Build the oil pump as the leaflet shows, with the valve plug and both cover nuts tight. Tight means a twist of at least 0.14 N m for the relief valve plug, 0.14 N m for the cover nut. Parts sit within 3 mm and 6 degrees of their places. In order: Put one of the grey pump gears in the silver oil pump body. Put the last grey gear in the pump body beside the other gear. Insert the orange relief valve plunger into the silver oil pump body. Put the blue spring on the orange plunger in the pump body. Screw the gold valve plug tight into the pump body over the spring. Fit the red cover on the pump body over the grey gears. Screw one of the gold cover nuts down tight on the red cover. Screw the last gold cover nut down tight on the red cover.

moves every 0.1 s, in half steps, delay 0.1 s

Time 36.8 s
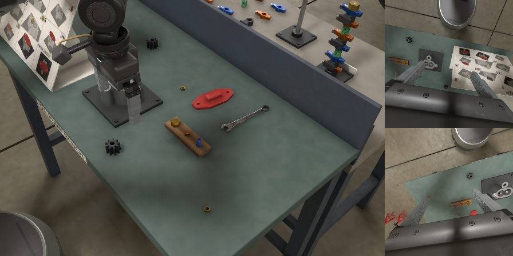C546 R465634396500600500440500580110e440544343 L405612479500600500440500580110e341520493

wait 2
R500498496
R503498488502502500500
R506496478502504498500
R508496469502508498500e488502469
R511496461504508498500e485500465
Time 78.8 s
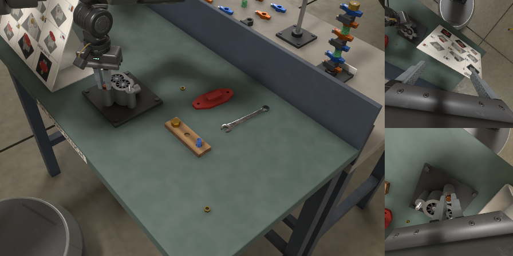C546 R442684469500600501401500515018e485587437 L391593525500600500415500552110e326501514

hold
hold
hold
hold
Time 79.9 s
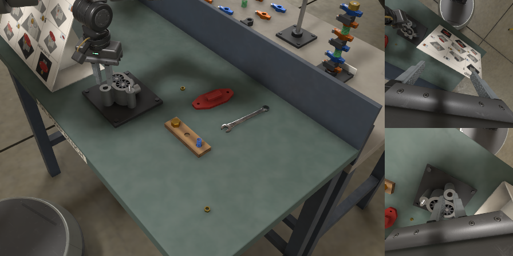C546 R443678468500600501402500519020e486583435 L391593525500600500415500552110e326501514

R586500444500538500500e521488385
R603514434500546500500e516492371
R612516430500548500500
R610516428500548500500
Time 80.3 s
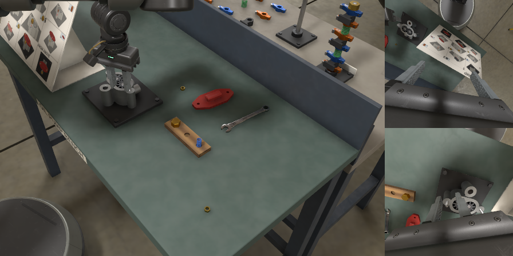C546 R460678458500600501411500546032e490581410 L391593525500600500415500552110e326501514

R610514428500548500500
R608514430500548500500
R610514430500548498500
R610516430500548498500
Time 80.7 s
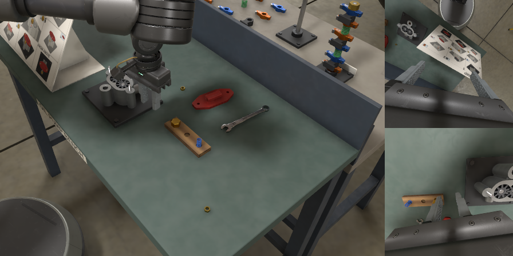C546 R481680444499600501430499571032e488581389 L391593525500600500415500552110e326501514

R608516430500546500500
R599512435500542500500e491496463
R584510446500536500500
R561508462498526498500
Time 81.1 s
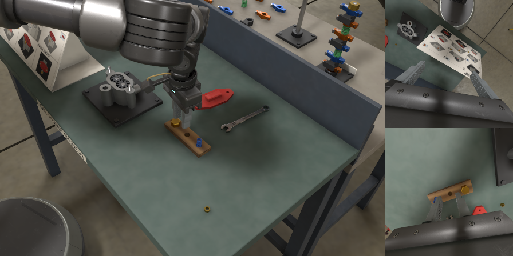C546 R499683432499600501451499587032e486582382 L391593525500600500415500552110e326501514

R536506477498516498500
R517502489500508498500
R508500495
R502498498500502500500
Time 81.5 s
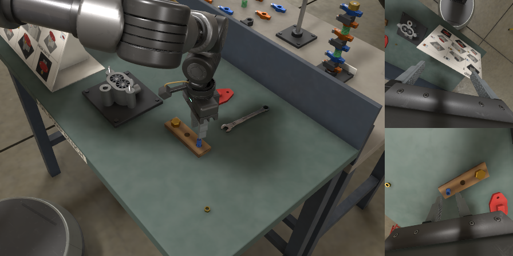C546 R508684427500600500463500593032e485581380 L391593525500600500415500552110e326501514

hold
hold
hold
hold
hold
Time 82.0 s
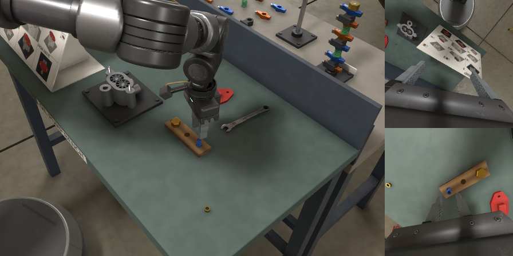C546 R508684427500600500464500593032e485581380 L391593525500600500415500552110e326501514

hold
R500514500
R500530502
R500540500
R500538502
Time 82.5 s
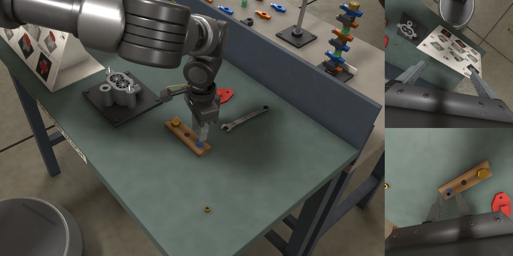C546 R508689427500600500464500593032e486583383 L391593525500600500415500552110e326501514

R500530500
R500524500
R498514498
hold
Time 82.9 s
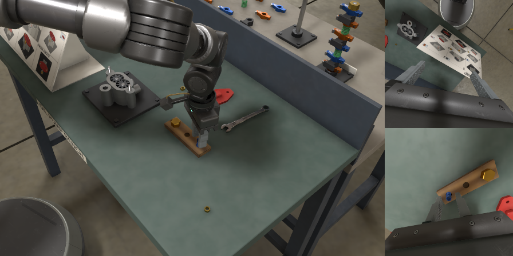C546 R508694427500600500464500593032e486584384 L391593525500600500415500552110e326501514

hold
hold
R500498500500500500476
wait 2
R500500500
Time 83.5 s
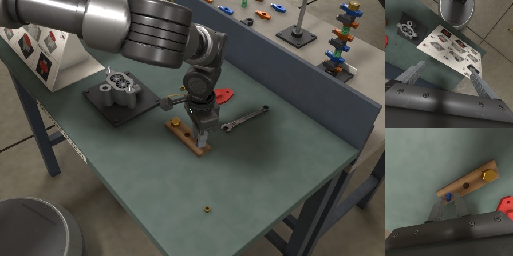C546 R508694427500600500464500593020e486585385 L391593525500600500415500552110e326501514

hold
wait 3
R500490500
R498478502
R492464505500494500500
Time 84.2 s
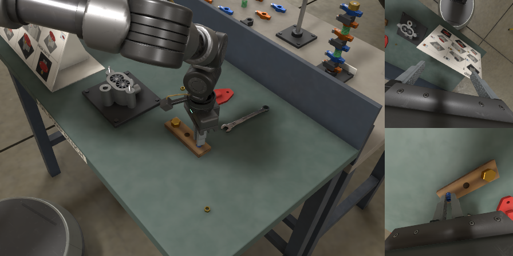C546 R508693427500600500464500593012e486584384 L391593525500600500415500552110e326501514

R481460511500488500500
R456464527500480500500
R430472547500474500500
R407476559500466500500e510488529
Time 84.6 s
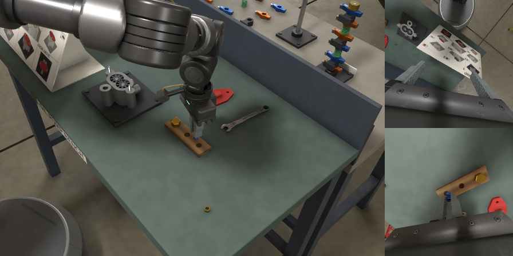C546 R505687429500600501458499591012e486582382 L391593525500600500415500552110e326501514

R399474567500462500500e511490541
R392472570500460500500e514490555
R390474570500460502500
R393474568500460502500
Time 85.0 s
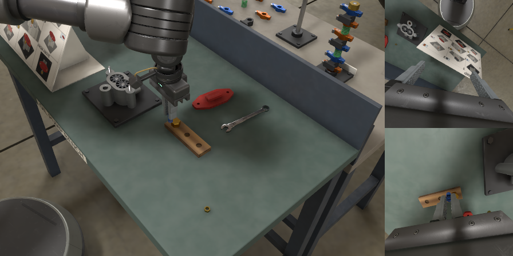C546 R486682441501600501437500578012e488581389 L391593525500600500415500552110e326501514

R393474568500460502500
R393474568500460500500
R393474568500460500500
R395474566500460500500e494490628
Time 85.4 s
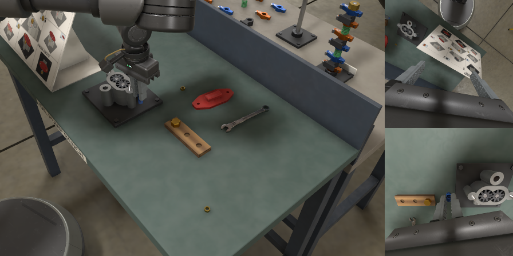C546 R466677454500600501419500559012e490580405 L391593525500600500415500552110e326501514

R401476565500462500500e488486629
R416482554500468500500
R435492541500476502500
R462506523500484502500
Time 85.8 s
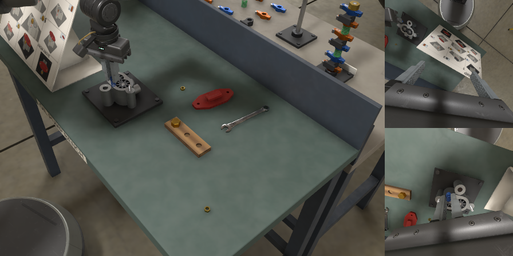C546 R447672466501600501407500537012e488578429 L391592525500600500415500552110e326501514

R481516511500490500500
R496516504500494500500
hold
R500502500
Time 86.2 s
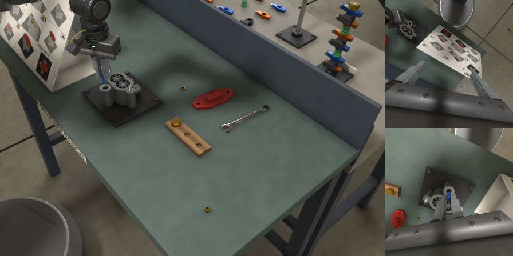C546 R442674469500600500404500529012e486580437 L391593525500600500415500552110e326501514

hold
hold
hold
R500500500
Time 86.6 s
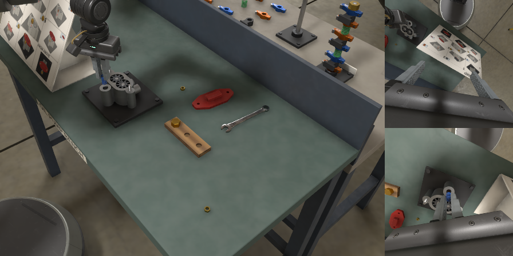C546 R442675469500600500404500529012e486581436 L391593525500600500415500552110e326501514

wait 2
R500506500
R498512500
R498514500
R500514500
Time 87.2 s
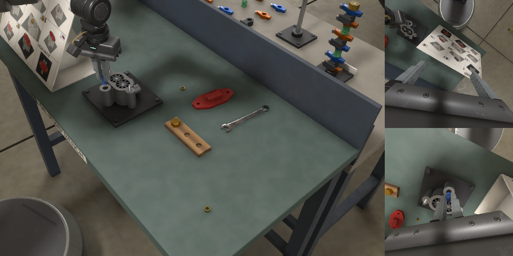C546 R442676469500600500404500529012e486582437 L391593525500600500415500552110e326501514

R500512500
R500512500
R500512500
R500516500
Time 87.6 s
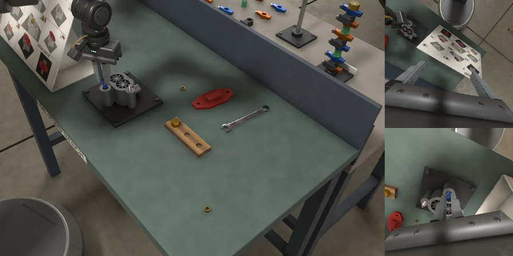C546 R442679469500600500404500529012e486584437 L391593525500600500415500552110e326501514

R500516500
R498516500
R500516500
R500516500
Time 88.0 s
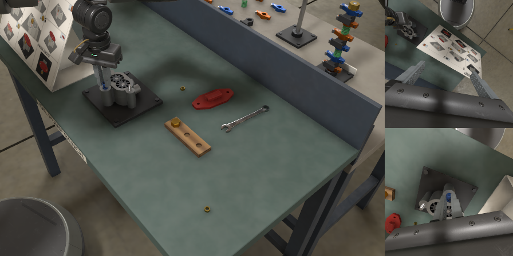C546 R442681469500600500404500529012e486586437 L391593525500600500415500552110e326501514

R500510500
hold
hold
R498500500500500500510
R500500500500500500508
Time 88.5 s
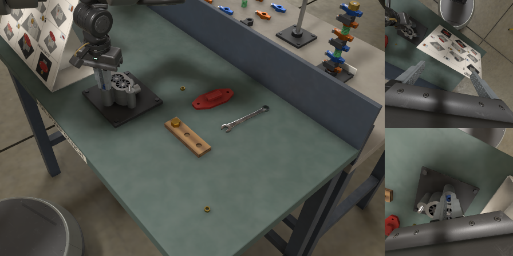C546 R442683469500600500404500529012e485587437 L391593525500600500415500552110e326501514

hold
R500500500
hold
hold
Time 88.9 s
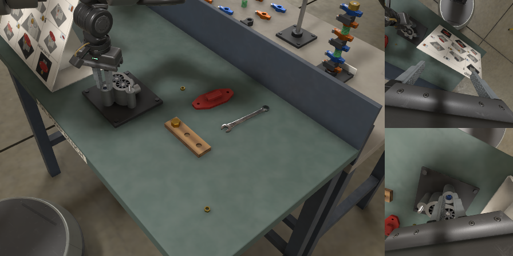C546 R442684469500600500404500529020e485587437 L391593525500600500415500552110e326501514

hold
hold
hold
hold
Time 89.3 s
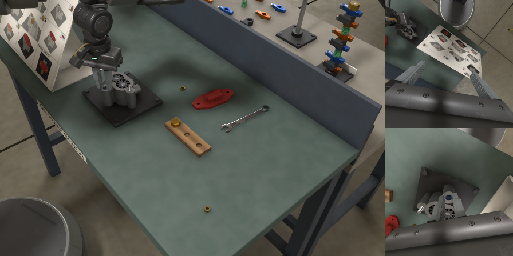C546 R442684469500600500404500529020e485588437 L391593525500600500415500552110e326501514

hold
R500482500500494500500
R500462500500486500522
R506442496500468500500e507452490
R517438491500452500500
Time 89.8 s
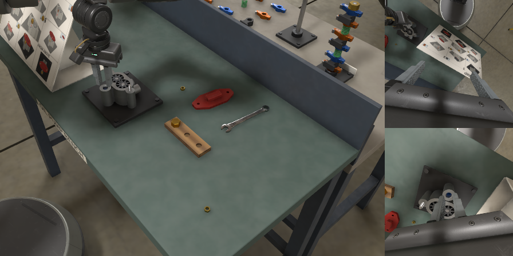C546 R442679469500600501403500523021e486585436 L391593525500600500415500552110e326501514

R540458481500436500500
R560488472500424500500
R577516464498416498500
R585526460500412498500
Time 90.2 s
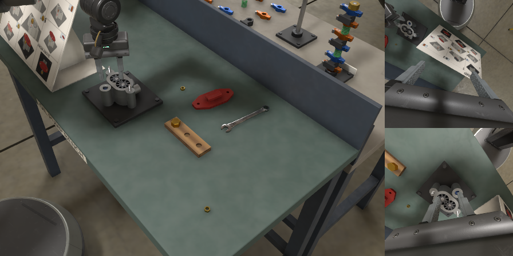C546 R452673465500600500404500473042e489579424 L391593525500600500415500552110e326501514

R587528460500410498500e508504414
R585528460500410500500e504500422
R585526462500408498500
R587528460500408498500
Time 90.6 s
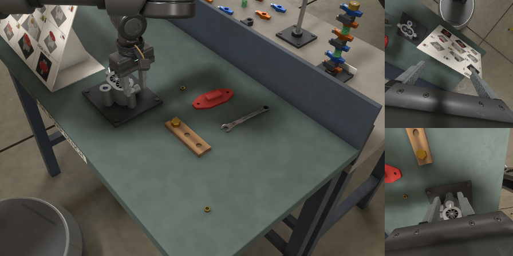C546 R469679457500600500435500424042e490580408 L391593525500600500415500552110e326501514

R587528460500408498500
R585528460500410500500
R577526464500416500500
R569522469500426498500e498496478
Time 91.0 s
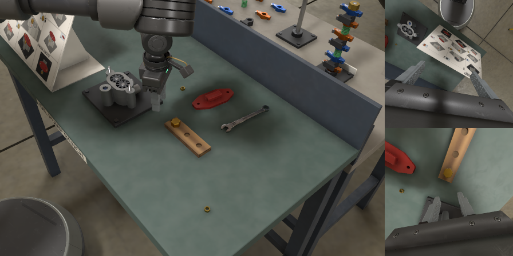C546 R485684450499600500488500401042e489581399 L391593525500600500415500552110e326501514

R550516478500446498500e499494490
R531508488500466498500e499498492
R513504493500484500500e499504492
R506500496500492500500e500504500
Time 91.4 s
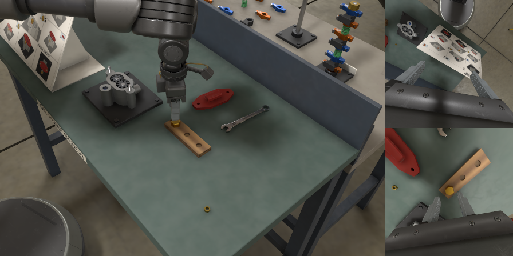C546 R492687446500600500515500401042e489581397 L391593525500600500415500552110e326501514

Re500500500
hold
hold
hold
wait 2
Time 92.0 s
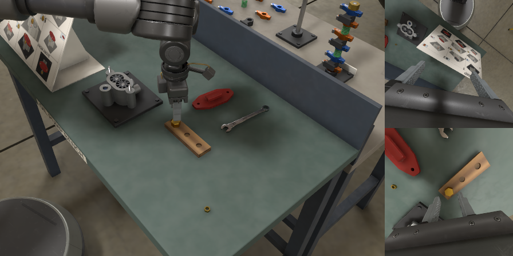C546 R492687446500600500516500401042e489581397 L391593525500600500415500552110e326501514

hold
R500516500
R500530500
R500540500
R500538500
R500534500
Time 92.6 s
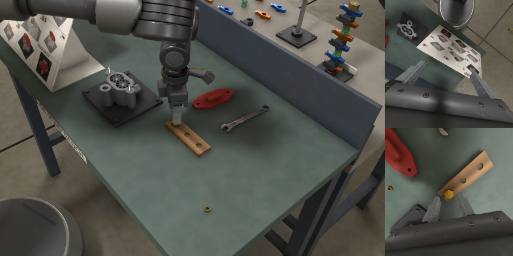C546 R492691446500600500516500401042e489583398 L391593525500600500415500552110e326501514

R500526500
R500514500
hold
R498500500
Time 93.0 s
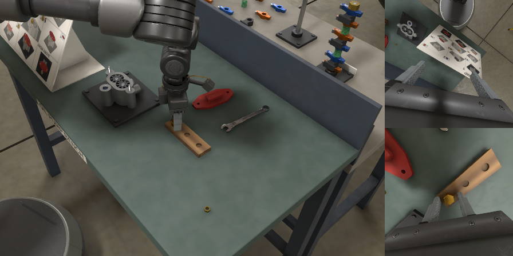C546 R493696446500600500516500401042e489586400 L391593525500600500415500552110e326501514

R498500500500502500470
hold
hold
hold
hold
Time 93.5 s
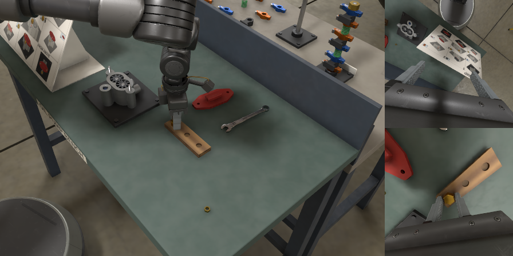C546 R492697446500600500515500401023e489586400 L391593525500600500415500552110e326501514

hold
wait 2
R500488500500498500500
R498476500500496500500
R496464500500482498500
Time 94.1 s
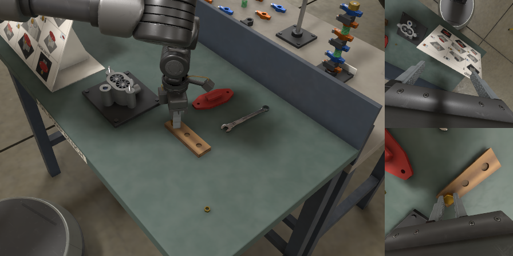C546 R493696446500600500516500401022e489586400 L391593525500600500415500552110e326501514

R488462501500462498500
R472468502500436500500
R454476505500418500500
R441482506500404500500
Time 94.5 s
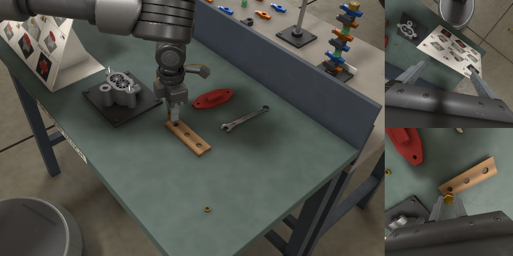C546 R489689446500600500544500410022e489583397 L391593525500600500415500552110e326501514

R437482507500398500500
R437482507498396500500
R437482507498396500500
R437482511500394500500
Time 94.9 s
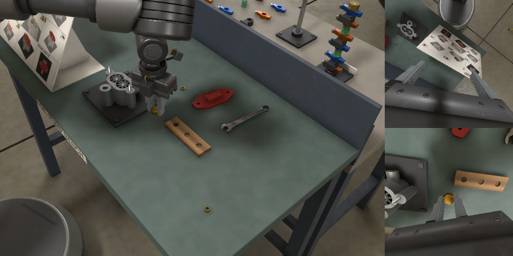C546 R476685448501600500593500464022e489582399 L391593525500600500415500552110e326501514

R439482515500392500500
R442482520500394500500e503488542
R444482524500394500500
R444482528500394500500
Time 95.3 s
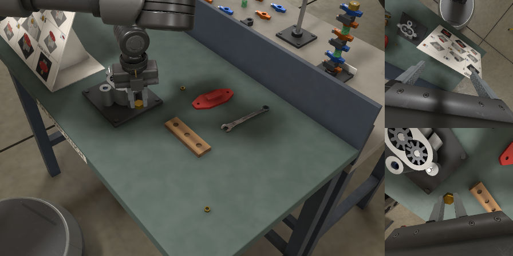C546 R466682451501600501597499526022e490581404 L391593525500600500415500552110e326501514

R444482530498394500500
R447482532498396500500
R449482534498396502500e495488570
R453482539500396502500e495484572
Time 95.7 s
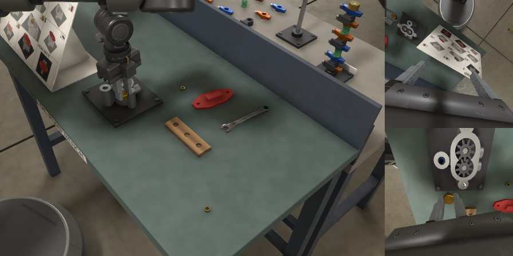C546 R455679457500600500550500586022e490579418 L391593525500600500415500552110e326501514

R453482543500394500500e490486575 Le500500500
R455482545500396500500e488490575
R455482543500398500500
R461494535500410500500
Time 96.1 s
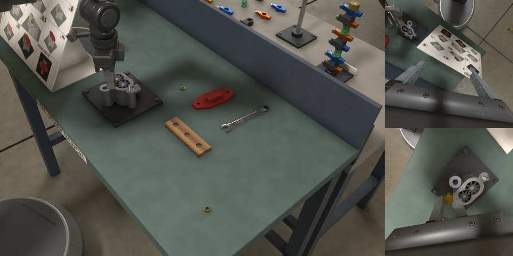C546 R447676465500600500491500600022e488577429 L391592525500600500415500552110e326501514

R470500528500424500500
R483510517500448500500
R494514506500468500500
R498512500500486500500
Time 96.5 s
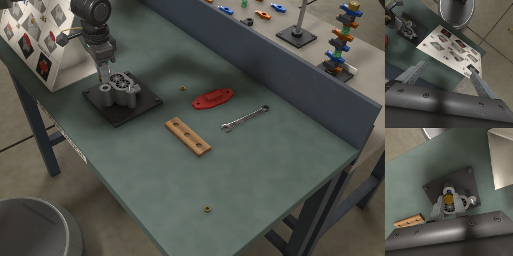C546 R442676469500600500448500585022e485577439 L391593525500600500415500552110e326501514

R500506500500494500500
R500502500
hold
R500500500
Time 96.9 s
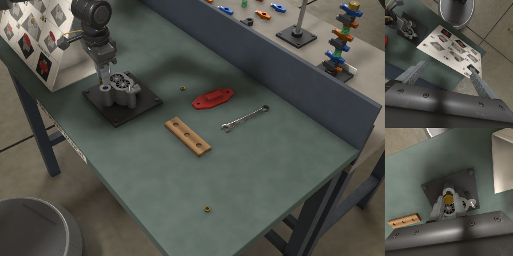C546 R442678469500600500444500583022e485579439 L391593525500600500415500552110e326501514

hold
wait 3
R498506500
R500512500
R500514500
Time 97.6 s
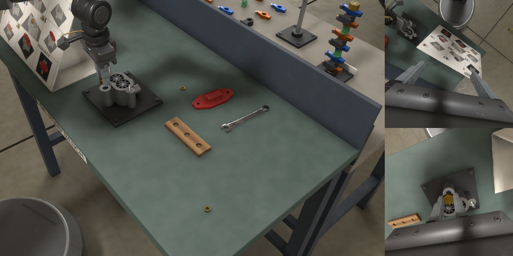C546 R442678469500600500444500583022e485579439 L391593525500600500415500552110e326501514

R500512500
R498514500
R498516498
hold
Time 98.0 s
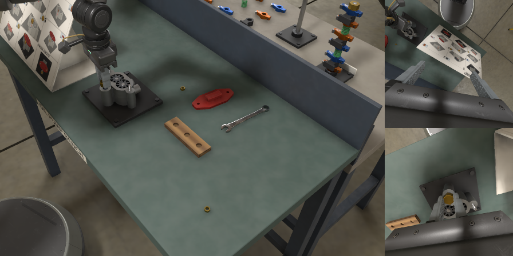C546 R442681469500600500444500583022e485581439 L391593525500600500415500552110e326501514

R500504500
hold
hold
R500504500500546500500e500500502
R500502500500592500500
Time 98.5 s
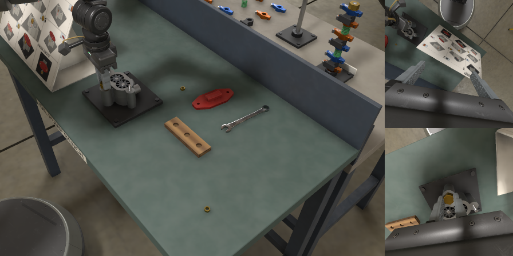C546 R442682469500600500444500583022e485582439 L391593525500600500415500552110e326501514

R500502500502622500500
R500502500502626500500e502502496
R500502500502630500500
R500502500502630500500
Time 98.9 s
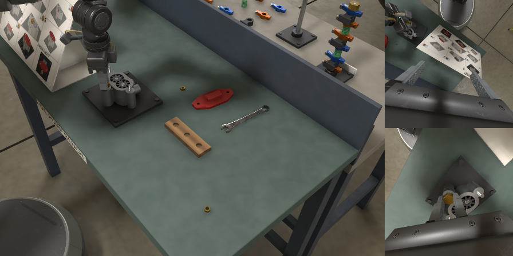C546 R442682469500600500508500600022e485582439 L391593525500600500415500552110e326501514

R500502500502630500500
R500502500502628500500e500506496
R500502500502626500500
R500502500502628500500
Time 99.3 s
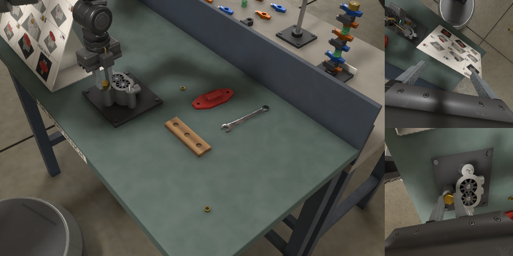C546 R442682469500600500579500561022e485583439 L391593525500600500415500552110e326501514

R500502500500628500500e502500498
R500502500500628500500
R500502500500628500500
R500500500500628500500
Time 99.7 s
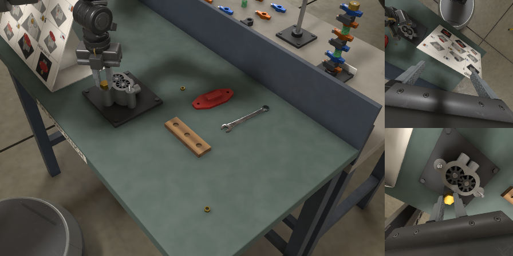C546 R442682469500600500598500482022e485583439 L391592525500600500415500552110e326501514

R500500500500626500500e502504496
R500500500500626500500
R500500500500626500500
R500500500500626500500e500500500
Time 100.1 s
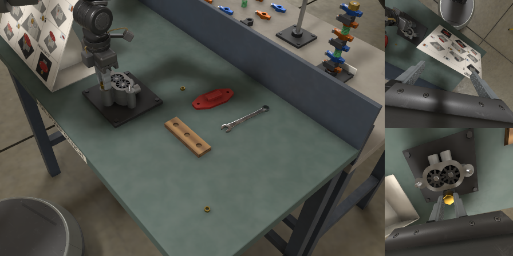C546 R442682469500600500552500415022e485584438 L391593525500600500415500552110e326501514

R500500500500626500500
R500500500500628500500
R500500500500628500500
R500500500500628500500e500504498
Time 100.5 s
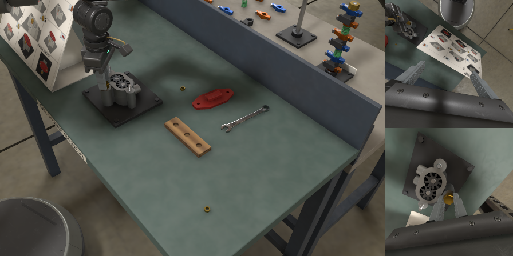C546 R442682469500600500462500407022e485585437 L391593525500600500415500552110e326501514

R500500500500626500500
R500500500500626500500
R500500500500626500500e500504498
R500500500500628500500
